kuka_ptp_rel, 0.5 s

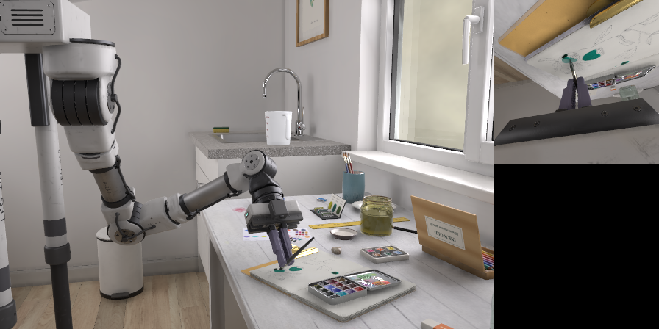R joints -88 32 90 124 110 91 -135, 632 -57 44, 17 -65 -74, 97 25 0, 6. Torso joints 639. Base. Camera 482 -920 367, 8 99 -15, 100 -9 -1

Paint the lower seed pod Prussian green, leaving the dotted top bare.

PTP_REL {A1 -1.10, A2 0.30, A3 0.10, A4 -0.15, A5 -0.70, A6 0.24, A7 0.86}
GRIP(0.2)
